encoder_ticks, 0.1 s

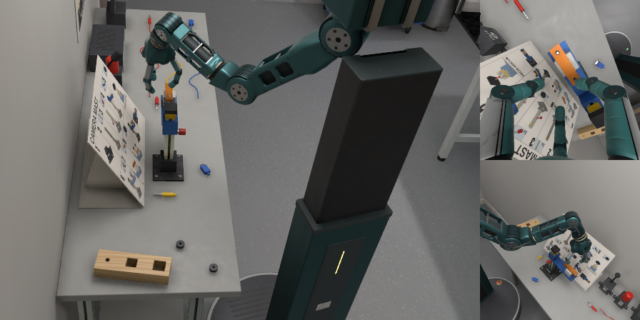R joints -43 36 81 -20 -84 -153, 493 332 260, -2 -3 -100, -98 -20 3, 58, tips 0 -38 152, 32 19 152, -32 19 153. Torso joints 825. Base. Camera -961 754 1360, 66 -33 -68, -35 -93 12
1558,2456,2975,1819,1088,310,58,0,-38,152,32,19,152,-32,19,153,825,0,0,2048

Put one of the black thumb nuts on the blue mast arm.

1479,2486,2940,1756,1049,406,58,0,-38,152,33,18,152,-33,19,152,825,0,0,2048
